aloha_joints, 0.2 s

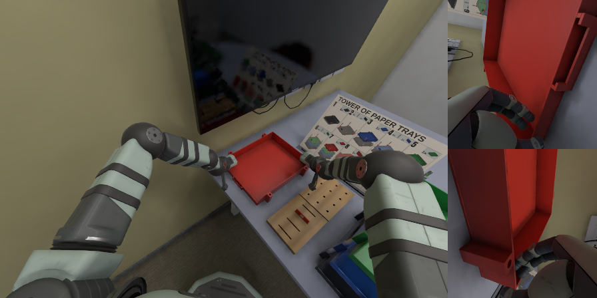R joints 101 7 -6 69 -13 20 -64, 686 -288 56, 45 -47 -76, 71 71 -1, 22, tips 13 21 104, 20 55 105, 5 56 105, -9 34 55. L joints 97 10 36 82 16 28 -72, 613 92 31, 34 33 -88, -71 70 -1, 19, tips 13 -23 104, 20 -54 106, 5 -55 106, -8 -34 55. Torso joints 726. Base. Camera 134 14 706, 65 12 -75, 19 -98 0
[1.696, 0.173, 0.630, 1.432, 0.282, 0.482, -1.252, 0.24, 0.013, -0.023, 0.104, 0.020, -0.054, 0.106, 0.005, -0.055, 0.106, -0.008, -0.034, 0.055, 1.759, 0.128, -0.103, 1.198, -0.229, 0.347, -1.115, 0.27, 0.013, 0.021, 0.104, 0.020, 0.055, 0.105, 0.005, 0.056, 0.105, -0.009, 0.034, 0.055, 0.726, 0.000, 0.000, 0.000]

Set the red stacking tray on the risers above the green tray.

[1.675, 0.166, 0.622, 1.411, 0.268, 0.483, -1.257, 0.13, 0.013, -0.026, 0.104, 0.020, -0.048, 0.106, 0.005, -0.049, 0.106, -0.008, -0.034, 0.055, 1.730, 0.128, -0.101, 1.175, -0.230, 0.353, -1.113, 0.18, 0.013, 0.024, 0.104, 0.020, 0.050, 0.105, 0.005, 0.051, 0.105, -0.009, 0.034, 0.055, 0.726, 0.000, 0.000, 0.000]
